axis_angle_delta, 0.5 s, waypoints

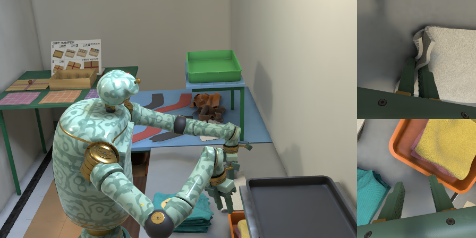R 523 -239 132, 22 1 -98, 69 -71 14, 40. L 583 156 20, 0 -12 -99, 1 -99 12, 8. Base. Camera 424 -1491 1027, -4 92 -40, 100 2 -5

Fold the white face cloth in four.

right position: 0.0 0.0 0.0
left position: 0.0 -2.2 4.2; rotation: 0.97 -0.06 -0.24 1.9; gripper: 0.8
base: 0.0 0.0 0.0
